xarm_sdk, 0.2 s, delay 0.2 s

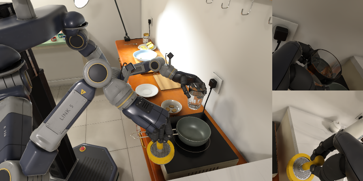R 553 -231 300, 20 -1 -98, 96 -18 20, 4, tips 15 34 124, 24 54 125, 7 53 124, -11 43 56, -22 42 51. L 679 119 210, 45 -78 -42, -87 -49 -1, 61, tips 14 -9 124, 21 -85 125, 4 -86 125, -13 -85 122, -27 -78 109. Base. Camera 577 -554 688, -21 79 -58, 97 24 -2
right.set_servo_cartesian([552.9, -231.3, 299.6, 168.6, -1.7, 80.0])
right.set_gripper_position(39)
right.move_thumb(15.0, 34.1, 124.0)
right.move_index(23.6, 54.2, 124.8)
right.move_middle(6.7, 52.9, 124.5)
right.move_ring(-10.5, 42.7, 55.7)
right.move_little(-21.8, 42.1, 51.1)
left.set_servo_cartesian([678.6, 119.4, 210.3, -178.2, -64.9, -62.1])
left.set_gripper_position(542)
left.move_thumb(14.4, -8.9, 124.3)
left.move_index(20.6, -84.6, 125.2)
left.move_middle(3.9, -85.7, 125.2)
left.move_ring(-12.5, -84.9, 121.6)
left.move_little(-27.5, -78.3, 109.0)
base.move(0.0, 0.0, 0.0)

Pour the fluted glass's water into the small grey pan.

right.set_servo_cartesian([552.6, -231.5, 300.0, 168.5, -1.7, 80.0])
right.set_gripper_position(0)
right.move_thumb(15.2, 51.5, 118.0)
right.move_index(20.9, 43.4, 120.1)
right.move_middle(5.7, 43.8, 119.4)
right.move_ring(-9.9, 42.4, 55.9)
right.move_little(-21.2, 41.6, 51.5)
left.set_servo_cartesian([678.1, 98.5, 186.8, -167.7, -51.4, -71.1])
left.set_gripper_position(410)
left.move_thumb(18.1, -47.9, 115.2)
left.move_index(20.0, -61.6, 122.2)
left.move_middle(4.6, -72.8, 123.2)
left.move_ring(-12.5, -80.3, 121.3)
left.move_little(-27.4, -78.2, 109.0)
base.move(0.0, -0.1, 0.0)
